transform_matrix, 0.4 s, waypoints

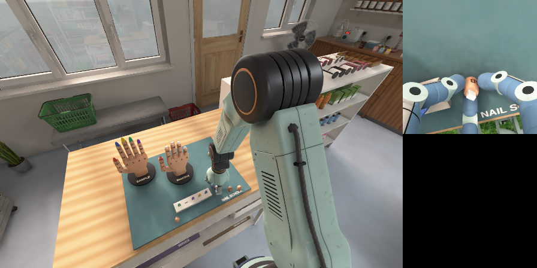R 353 -54 28, 0 1 -100, -75 -67 0, 17, tips 0 -15 147, 16 9 147, -14 8 147. Base. Camera 47 173 712, 66 -32 -68, -44 -90 0
matrix: 0.665 -0.747 -0.002 0.353 -0.747 -0.665 0.006 -0.054 -0.006 -0.003 -1.000 0.028; gripper: 0.017; thumb: 0.000 -0.015 0.147; index: 0.016 0.009 0.147; middle: -0.014 0.008 0.147
base: 0.000 0.000 0.000

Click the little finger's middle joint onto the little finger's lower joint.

matrix: 0.665 -0.747 0.000 0.352 -0.747 -0.665 0.006 -0.053 -0.005 -0.004 -1.000 0.027; gripper: 0.000; thumb: 0.000 -0.002 0.142; index: 0.003 0.002 0.140; middle: 0.000 0.000 0.140
